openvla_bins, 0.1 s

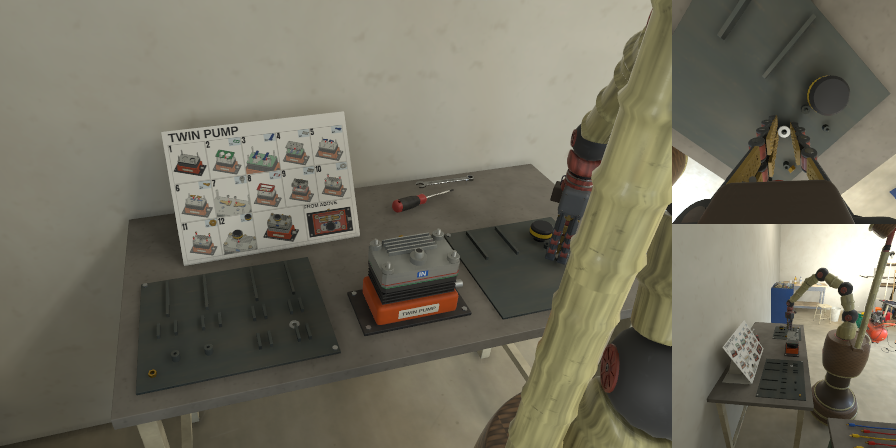R 506 60 1197, -1 81 59, 51 -50 70, 20. Base. Camera 1582, 0 -81 -59

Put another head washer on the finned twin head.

128 124 125 128 128 128 27 128 128 128
